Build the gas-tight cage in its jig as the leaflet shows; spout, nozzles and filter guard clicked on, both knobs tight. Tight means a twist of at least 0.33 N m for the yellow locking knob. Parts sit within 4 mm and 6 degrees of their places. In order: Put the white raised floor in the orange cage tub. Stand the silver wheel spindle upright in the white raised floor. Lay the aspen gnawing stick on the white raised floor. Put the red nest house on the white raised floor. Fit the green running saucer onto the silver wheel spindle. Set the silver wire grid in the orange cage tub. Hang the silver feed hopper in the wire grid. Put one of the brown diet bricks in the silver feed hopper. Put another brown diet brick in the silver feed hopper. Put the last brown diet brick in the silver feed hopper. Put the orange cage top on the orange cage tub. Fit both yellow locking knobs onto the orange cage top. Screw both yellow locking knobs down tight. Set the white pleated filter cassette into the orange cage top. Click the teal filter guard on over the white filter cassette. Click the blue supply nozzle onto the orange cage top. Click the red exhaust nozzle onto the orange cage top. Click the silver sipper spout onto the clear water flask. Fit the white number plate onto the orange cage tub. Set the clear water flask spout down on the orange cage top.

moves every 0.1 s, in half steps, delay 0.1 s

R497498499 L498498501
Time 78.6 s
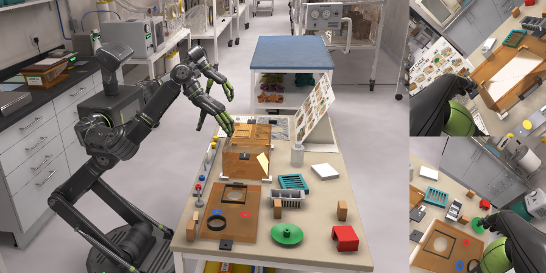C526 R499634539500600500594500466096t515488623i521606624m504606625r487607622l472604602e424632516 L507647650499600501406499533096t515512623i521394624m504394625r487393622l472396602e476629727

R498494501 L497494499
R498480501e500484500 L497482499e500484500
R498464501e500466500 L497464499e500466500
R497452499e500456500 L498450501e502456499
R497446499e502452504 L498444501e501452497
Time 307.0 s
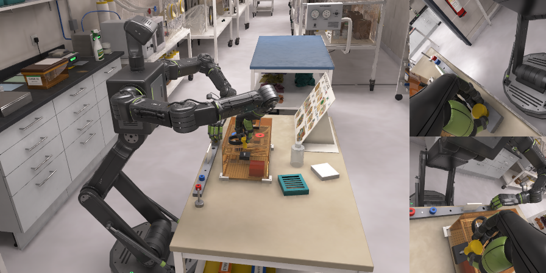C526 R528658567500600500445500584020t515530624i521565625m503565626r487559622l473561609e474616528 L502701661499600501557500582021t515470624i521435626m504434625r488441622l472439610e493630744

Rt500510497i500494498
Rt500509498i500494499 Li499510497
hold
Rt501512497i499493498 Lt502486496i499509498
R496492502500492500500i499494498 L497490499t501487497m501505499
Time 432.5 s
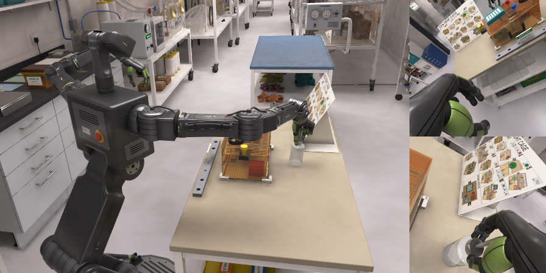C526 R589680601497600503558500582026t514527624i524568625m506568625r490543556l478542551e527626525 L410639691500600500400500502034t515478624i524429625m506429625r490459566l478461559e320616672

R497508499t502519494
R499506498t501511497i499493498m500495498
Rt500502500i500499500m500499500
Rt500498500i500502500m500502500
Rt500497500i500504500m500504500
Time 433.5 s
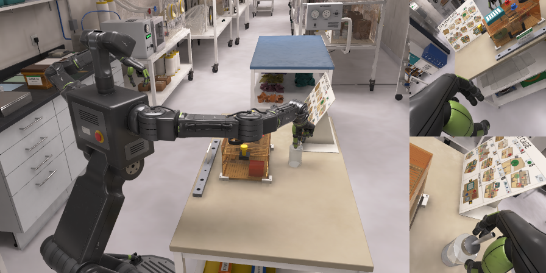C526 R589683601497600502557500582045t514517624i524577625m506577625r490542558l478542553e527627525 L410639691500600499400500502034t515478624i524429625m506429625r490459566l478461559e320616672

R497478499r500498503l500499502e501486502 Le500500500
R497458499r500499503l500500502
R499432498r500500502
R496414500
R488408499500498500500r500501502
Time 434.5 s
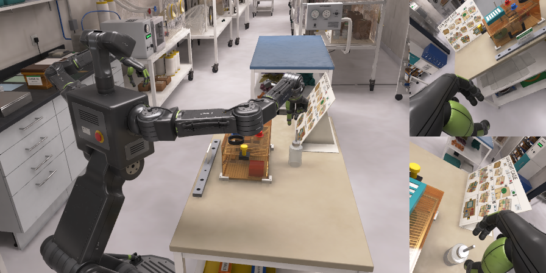C526 R578653599497600502546499589044t515517624i524576625m506576625r490540566l479539560e525616516 L410639691500600499400500502034t515478624i524429625m506429625r490459566l478461559e320616672

R387452478500462500500
R387458478500460500500
R386462476500460500500
R385466477500460500500
R386472476498460501500
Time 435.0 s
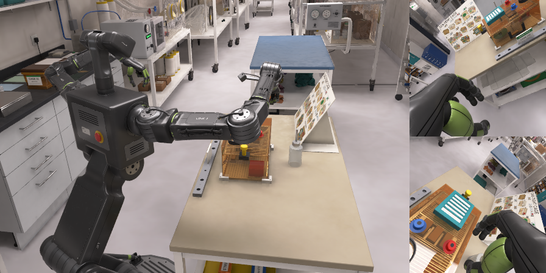C526 R548641593500600502513499599044t515517624i524576625m506576625r490540566l479539560e520616502 L410639691500600499400500502034t515478624i524429625m506429625r490459566l478461559e321616672

R399482479498466501500
R428494486499476503500
R457502493499486503500
R483502497
R495500498501498502500
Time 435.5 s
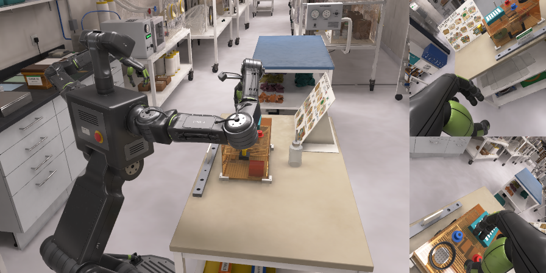C526 R526638589500600500487500599044t515517624i524576625m506576625r490540566l479539560e518617497 L410639691500600499400500502034t515478624i524429625m506429625r490459566l478461559e321616672

hold
hold
hold
Lt500506502i498492502m500507496
Lt500518502i496480502m499519482
Lt501528500i496471499m500526463
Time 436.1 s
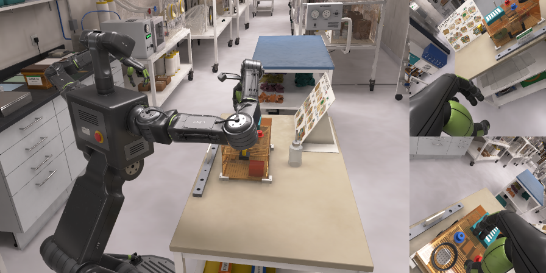C526 R526638589499600501486499599044t515517624i524576625m506576625r490540566l479539560e518618497 L410639691500600500400500502035t514479624i524428626m506430625r490459566l478461559e321616672

Lt501528497i495474496m501520456
Li494484496m501507472
Lm501500486
Lm500500495
Lm500501496
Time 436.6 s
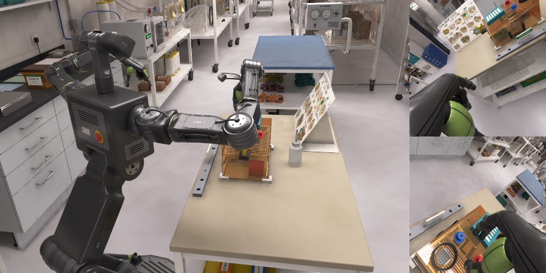C526 R526638589499600501486499599044t515517624i524576625m506576625r490540566l479539560e518618497 L410639691500600499400500502071t515511623i515394623m506455578r490459566l478461559e321616672

Lt500501500
hold
hold
hold
L509492490499506498500t500498501i500502501
L521488478499514494500
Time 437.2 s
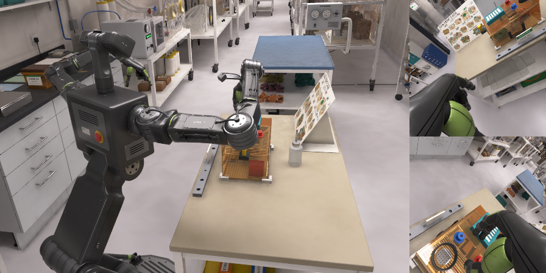C526 R526638589499600501486499599044t515517624i524576625m506576625r490540566l479539560e518618497 L410639691500600499400500503072t515512623i515394623m506457574r490459566l478461559e321616672

L544498456499528487500
L565512438500542480500
L578524428501550478500
L580530425502550475500e541498523
L581536422504550474500
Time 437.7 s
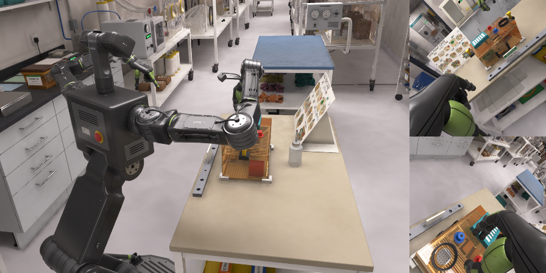C526 R526638589499600501486499599044t515517624i524576625m506576625r490540566l479539560e518617497 L426641677514599497408514536069t515510624i515396624m506457574r490459566l478461559e329616677

L580538423506550473500
L580540423508550474500
L580542423510550474500
L579544426514548472500e586524525
L577544426514546472500e586530521
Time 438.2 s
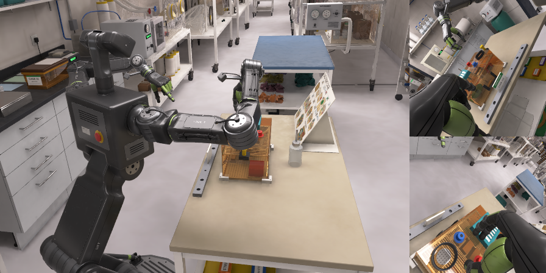C526 R526638589499600501486499599044t515517624i524576625m506576625r490540566l479539560e518618497 L449652657534594493439528574069t515510624i515396624m506457574r490459566l478461559e349620685

L577546426516546473500e595534517
L577548426518544472500e600538508
L577550426520542471500e603540500
Re500494500 L575552427520542471500e602544492
L574554430523540472500e604544482
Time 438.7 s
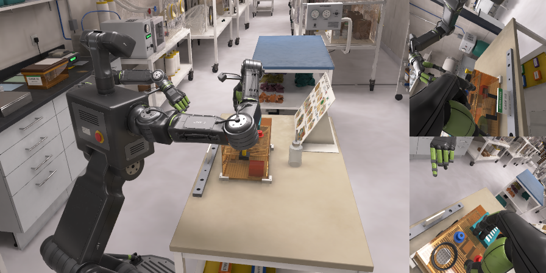C526 R526638589499600501486499599044t515517624i524576625m506576625r490540566l479539560e518618497 L469664639551585489478525594069t515510624i515396624m506457574r490459566l478461559e371628686

L573556433525536472500e601540475
L566562436524534474500e587544470
L558560444523530477500e575542467
L539550461516520482500e551532473
L519538478509510490500e528520483
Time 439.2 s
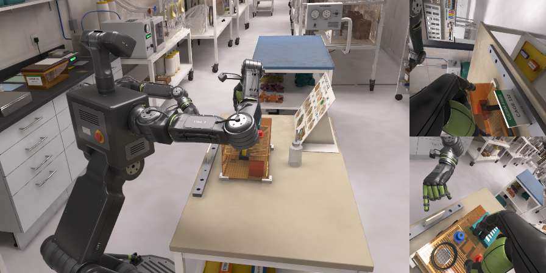C526 R526638589499600501486499599044t515517624i524576625m506576625r490540566l479539560e518617497 L489680621566574486516505599069t515510624i515396624m506457574r490459566l478461559e396640679

L504518494e512510492
L497504499
hold
hold
hold
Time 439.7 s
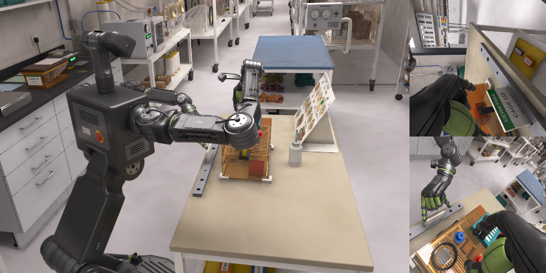C526 R526638589499600501486499599044t515517624i524576625m506576625r490540566l479539560e518617497 L492686618569571486521500598069t515510624i515396624m506457574r490459566l478461559e399643677

hold
hold
L496496502
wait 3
L497510499502500499500
L497522497
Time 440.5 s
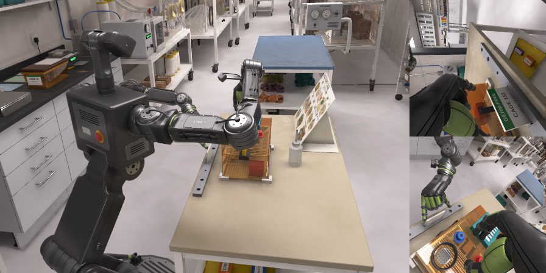C526 R526638589499600501486499599044t515517624i524576625m506576625r490540566l479539560e518617497 L492685618569571486520500598069t515510624i515396624m506457574r490459566l478461559e399642677

L497532497
L497534499
L498528501
L497518499
L497508499
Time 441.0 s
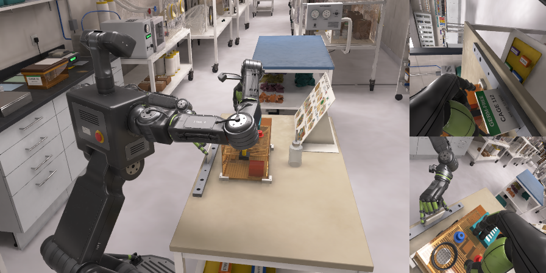C526 R526638589499600501486499599044t515517624i524576625m506576625r490540566l479539560e518617497 L492693618569571486520499598069t515510624i515396624m506457574r490459566l478461559e399647676

hold
hold
Lt500494501i500505501
Lt500496501i500504501
Lt500491502i500508502m500500498r500500498l501500499
Lt500496500i500505500m500499500r500501500l501500500
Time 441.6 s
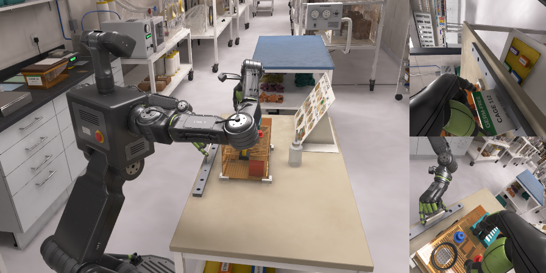C526 R526638589499600501486499599044t515517624i524576625m506576625r490540566l479539560e518617497 L492695618569571486521499598064t515507624i515400625m506457574r490459566l478461559e399648675

Lt500499500
Lt499499500i500503501
Lt499493502i500508502m500500497r500500497l500500498
Lt500486503i501513503
Ll500500497
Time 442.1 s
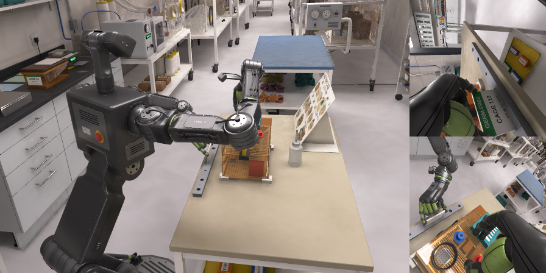C526 R526638589499600501486499599044t515517624i524576625m506576625r490540566l479539560e518617497 L492695618569571486520499598061t515505625i515404626m506456574r490460566l479461559e399648675

Li500512501m500500497r500500497l501500498
Lm500500497r500500497l501499498
Lm500500497l501499498
Lm500500497r500500497l500500498
hold
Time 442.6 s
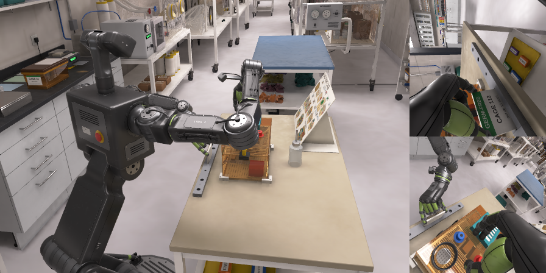C526 R526638589499600501486499599044t515517624i524576625m506576625r490540566l479539560e518617497 L492695618569571486520499598059t515504625i515405626m506456568r490460560l479460554e399648676

Lm500500497r500499497l500500498
hold
Lm500500497r500499498l500499498
L497496499
L497484499
L500466500m500499499r500499499l500499499e502478505
L510444502e515464504
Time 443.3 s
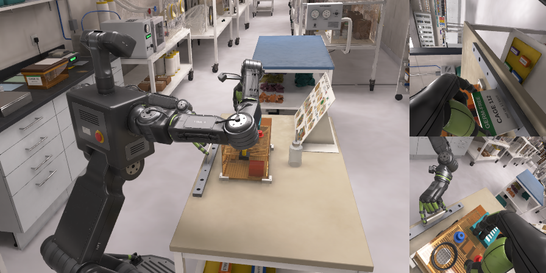C526 R526638589499600501486499599044t515517624i524576625m506576625r490540566l479539560e518617497 L492693618569571486520499598059t515504625i515405626m506456563r490459557l478459552e399648676

L526424499e528456499
L552414499r500498499e550456484
L572416499e566458471
L563448498
L541480499
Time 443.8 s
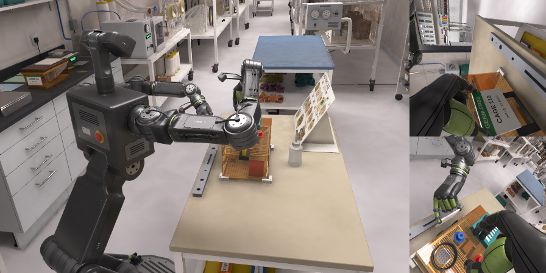C526 R526638589499600501486499599044t515517624i524576625m506576625r490540566l479539560e518617497 L505673618569571486521499598059t515504625i515405626m506455563r490457556l478458551e408637673

L518496501
hold
L496498500502498499500
hold
hold
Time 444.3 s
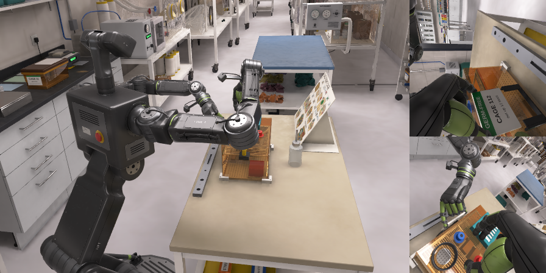C526 R526638589499600501486499599044t515517624i524576625m506576625r490540566l479539560e518617497 L509673618569571487520499598059t515504625i515405626m506455563r490457556l478458551e413636670

L496502500497500493500
L496506502496500486500
L495508502497498484500
L496508500497498484500
L496510500496500486500
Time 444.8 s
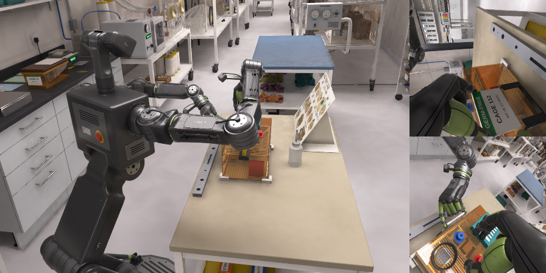C526 R526638589499600501486499599044t515517624i524576625m506576625r490540566l479539560e518617497 L509674618575565486519499598059t515504625i515405626m506455563r490457556l478458551e410639671

L497512497
L497514499498500496500
L497514499
L496508502
hold
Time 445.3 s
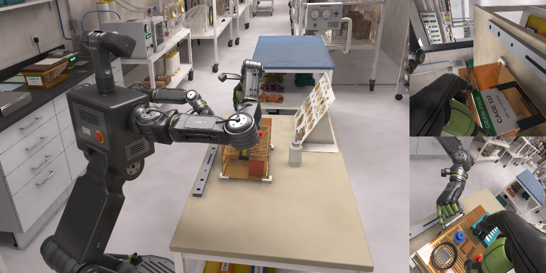C526 R526638589499600501486499599044t515517624i524576625m506576625r490540566l479539560e518617497 L509678618578560485519500598059t515504625i515405626m506455563r490457556l478458551e408645671

hold
hold
L499508498501500502500t500491502i501508502r499500500
L502518499502502504500t500494501i501506501
L502524499502502504500t500496501i501505501
L501522497t500497501i500505501e509506491
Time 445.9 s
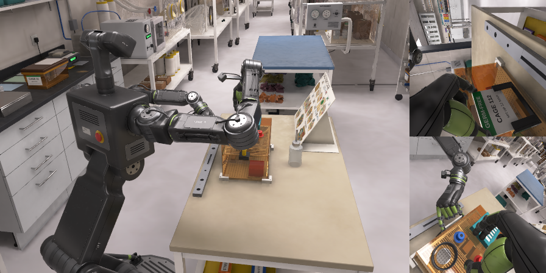C526 R526638589499600501486499599044t515517624i524576625m506576625r490540566l479539560e518617497 L510682618577562485520500598060t515505625i516404626m506455563r490457556l478458551e409647670

L499524498501500502500t499497501i499503501m500500501r500500501l501500501e506506493
L497522499i499502501m500501502r500500502l501501502e504510494
L497522499t500498500i500502500m500501503r500501502e504512494
L497518499m500501503r500501503l500501502
Li500502500m500500503l500501502
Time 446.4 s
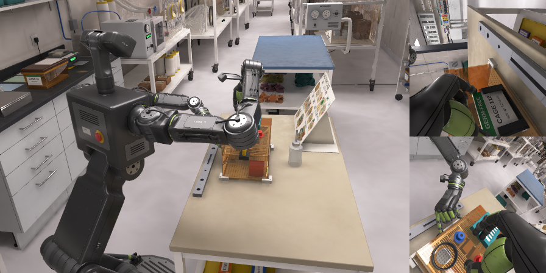C526 R526638589499600501486499599044t515517624i524576625m506576625r490540566l479539560e518617497 L510688617576563485520499598061t515506625i515405627m506456566r490458558l478459553e410649669

L498502501m500500502
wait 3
Lt500499500
L496496500t500501500i500499500
L486490502t500502500i500498500
L474482505t500501500
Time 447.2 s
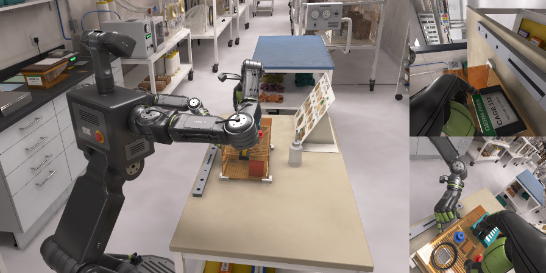C526 R526638589499600501486499599044t515517624i524576625m506576625r490540566l479539560e518617497 L509688617576563485520499598062t515508624i515406627m506456567r490458560l478460554e409650669

L462472508
L452462510498500501500t500501500i500496499m500500503r500500502l500500502
L452454515495496504500i500494499m500501505l500500503
L455446522492492508500t500493500i500498498m500501506r500501506l501501505e460468529
L445438538483484516500t500487500i500507499m500500504e447456534
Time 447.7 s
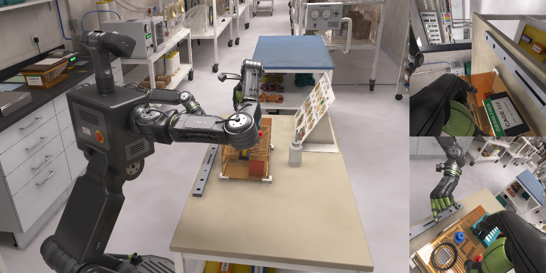C526 R526638589499600501486499599044t515517624i524576625m506576625r490540566l479539560e518617497 L498678621575565485517503599063t515508624i515402626m506457572r490459562l478460557e399643677

L430436553476476524500t500488500i500509499
L419438564474470529500t500497501i500504501m500499500r500501500l501500500
L414442567474466529500t500498500i500502500m500500501r500500501
L414444567474464529500e402456522
L414448567474462531500r500500501e401454513
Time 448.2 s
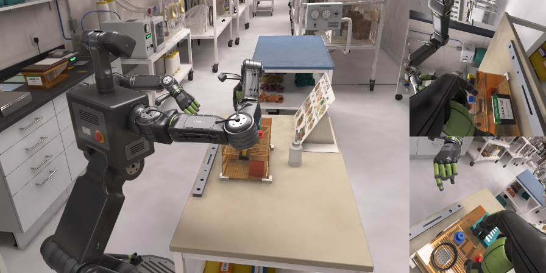C526 R526638589499600501486499599044t515517624i524576625m506576625r490540566l479539560e518617497 L479664636562577488488524596049t515497625i515410626m506456574r490460566l479461559e380635685

L415450569476460530500e399452505
L413452570478460529500
L411456570481458530500
L411456570483456530500
L411458570485456531500e415464477
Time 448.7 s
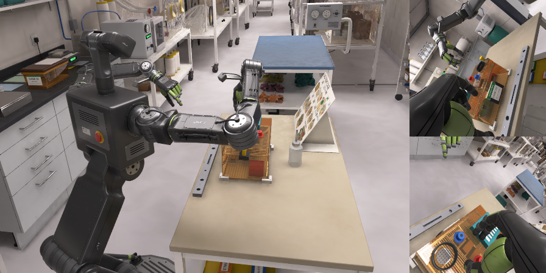C526 R526638589499600501486499599044t515517624i524576625m506576625r490540566l479539560e518617497 L455652655543590491445533577047t515496624i515411625m506457575r490460566l479461559e352623685

L411458570487454530500e420468472
L411462570489452529500e430476470
L412464572493452529500
L410466573495452528500
L412468572497450528500
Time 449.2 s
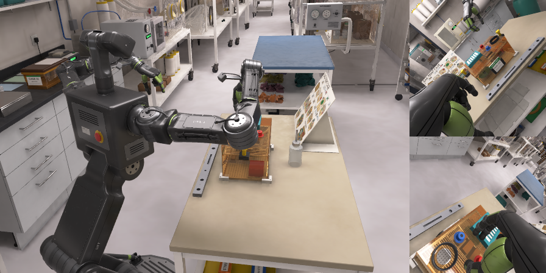C526 R526638589499600501486499599044t515517624i524576625m506576625r490540566l479539560e518617497 L430642675520598496411520541047t515496624i515411625m506457575r490460566l479461559e331616678

L415476569499452527500
L421482564501456526500
L442496546502468519500
L465506529503480512500
L484506514
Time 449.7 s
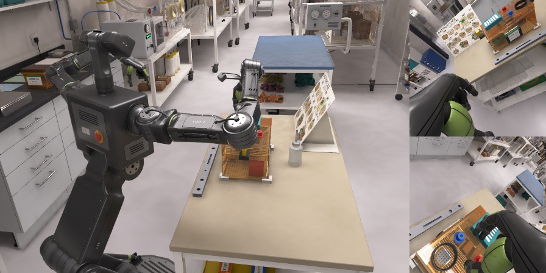C526 R526638589499600501486499599044t515517624i524576625m506576625r490540566l479539560e518617497 L410638691501600498400501505047t515496624i515411625m506457575r490460566l479461559e321617672

hold
L501498497501500502500
hold
hold
hold
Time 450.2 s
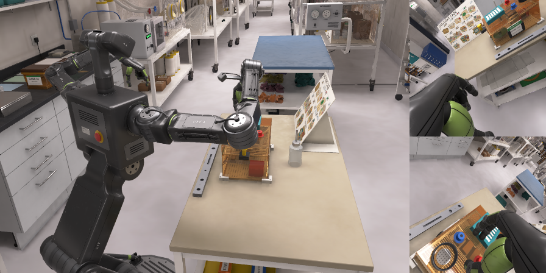C526 R526638589499600501486499599044t515517624i524576625m506576625r490540566l479539560e518617497 L409639692499600499400499502047t515496624i515411625m506457575r490460566l479461559e321617672

hold
L499500498
hold
hold
L498498496
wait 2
Rt500499500i500501500
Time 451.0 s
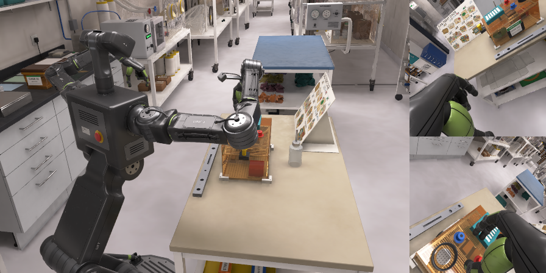C526 R526638589499600501486499599044t515517624i524576625m506576625r490540566l479539560e518617497 L409639692499600499400499503047t515496624i515411625m506457575r490460566l479461559e321617672

Rt500493501i500509502m500505501r500499505l500500501
Rt500483501i499516502m499515502r499501525l501498514
Rt500475499i498524499m498524501r496527550l499510538
Rt500477498i497521497m498525499r497557550l494542547
Rr498559531l491562530 L499498498
Rr501537508l494553507
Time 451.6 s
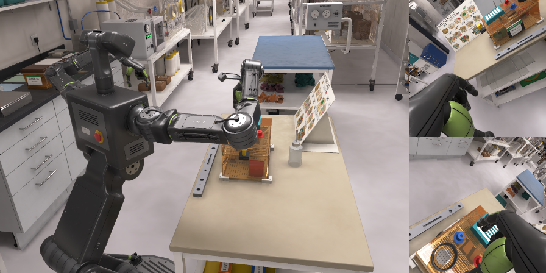C526 R526638589499600501486499599096t515491624i521603625m504602626r487575621l476560606e518617497 L409639692499600499400499503047t515496624i515411625m506456575r490460566l479461559e321617672

Rr501517498l499526494
Rr500510498l500512494
R498486496502498495500t500509501i500488501m500488500r500499499l500498501
R497466497509498485500
R496438495516498473500t500509501i500493500m500489500r500490500
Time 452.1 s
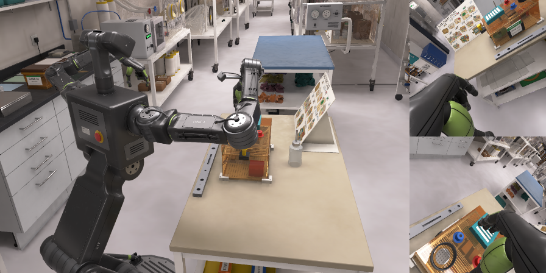C526 R526636589502600502485499599092t515492624i521599626m504600625r488602622l472601604e518617497 L409639692499600499400499503047t515496624i515411625m506457575r490460566l479461559e321617672

R495414494522496462500t500506500i500497500r500496500
R499396492527496447500t500510501i500495501m500498500r500496500l500498501
R504386494528498431500t500502500i500498500
R509390496525502419500
R515404495521506414500
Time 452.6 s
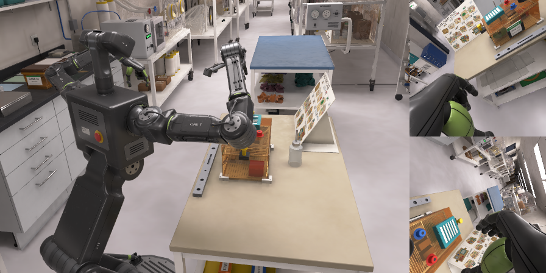C526 R528610588548584523479486597075t515503625i521592626m504593625r488594622l472595607e515615494 L409639692499600499400499503047t515496624i515411625m506457575r490460566l479461559e321617672

R523424497515508415500
R530446498507512418500
R534466498500514426500
R537484499494516433500e496506491
R539496500491516436500
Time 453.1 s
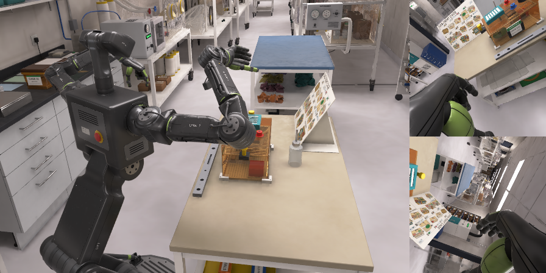C526 R537593588594527520480495598078t515500624i521593625m504593625r488594622l472595607e515615492 L409639692499600499400499503047t515496624i515411625m506457575r490460566l479461559e321617672

R539504498488516439500
R541516499485516446500
R543524498482518449500
R545530498478518451500
R545536498474518452500
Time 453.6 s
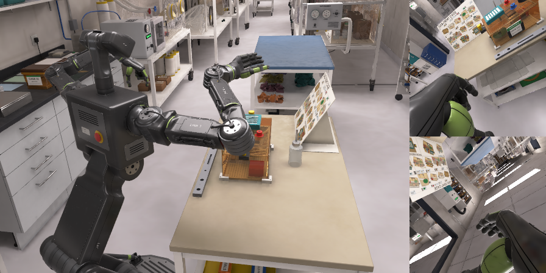C526 R549595587597478505499516599078t515500624i521593625m504593625r488594622l472595607e514619491 L409639692499600499400499503047t515496624i515411625m506457575r490460566l479461559e321617672

R546542495470518452500
R546548495467518451500
R548552494465518452500
R548558494461518452500
R547562492456516450500
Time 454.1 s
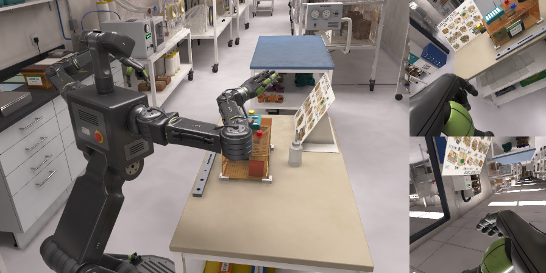C526 R561606586579439502527539588078t515500624i521593625m504593625r488594622l472595607e514623491 L409639692499600499400499503047t515496624i515411625m506456575r490460566l479461559e321617672

R547568492452516447500
R548574490446518443500
R548578490441516441500
R550582489437514438500e511508515
R551588486431514434500e512508521
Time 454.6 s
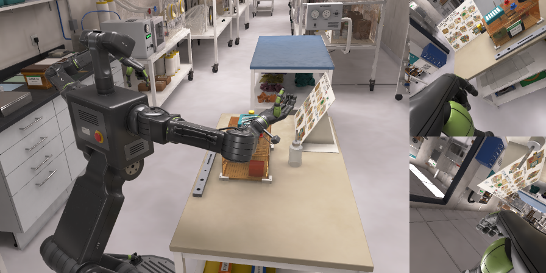C526 R573626586542415531564552557078t515500624i521593625m504593625r488594622l472595607e515627492 L409639692499600499400499503047t515496624i515411625m506457575r490460566l479461559e321617672

R549592487428510431500e512510523
R547598488425508435500e515512528
R543600489424506438500e514512531
R541602488425502439500
R535606491428498447500
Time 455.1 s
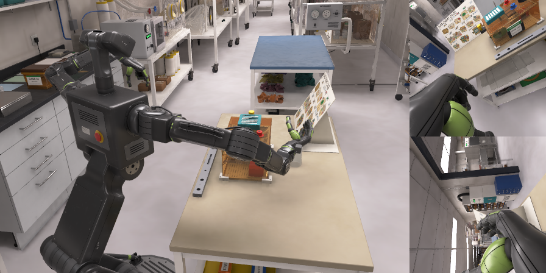C526 R585654585499443582594528521078t515500624i521593625m504593625r488594622l472595607e519630499 L410639692499600499400499503047t515496624i515411625m506457575r490460566l479461559e321617672

R530608493431498454500
R524608494437496462500e510532537
R518606496445494470500e506538537
R510590498457496477500e505532535
R504564498472498486500
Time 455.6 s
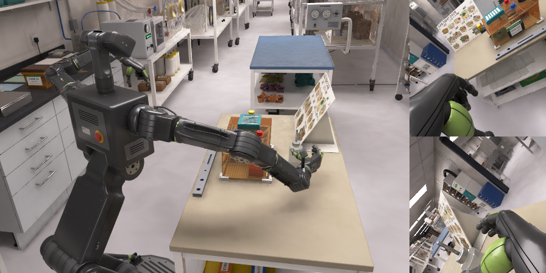C526 R591686584483501598598502517078t515500624i521593625m504593625r488594622l472595607e522638510 L409639692499600499400499503047t515496624i515411625m506457575r490460566l479461559e321617672

R500534500484500494500
R498512501
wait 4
R499496498
hold
hold
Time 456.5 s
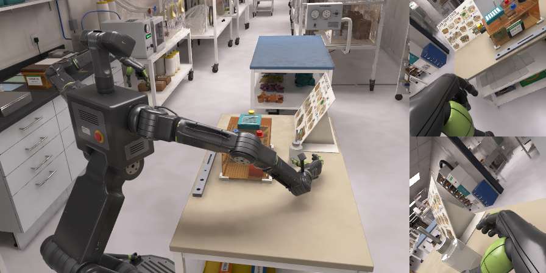C526 R592693584483512598598500517078t515500624i521593625m504593625r488594622l472595607e523641514 L409639692499600499400499503047t515496624i515411625m506457575r490460566l479461559e320617672

hold
R493504514
R490510531
R486514548501498502500
R486512557
R486508557
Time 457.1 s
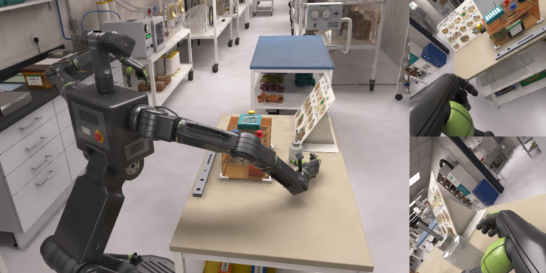C526 R590695590482512598598500518078t515500624i521593625m504593625r488594622l472595607e523643517 L409639692499600499400499503047t515496624i515411625m506457575r490460566l479461559e321617672

R488504551
R490502537
R494500525
R497500512
R497498503
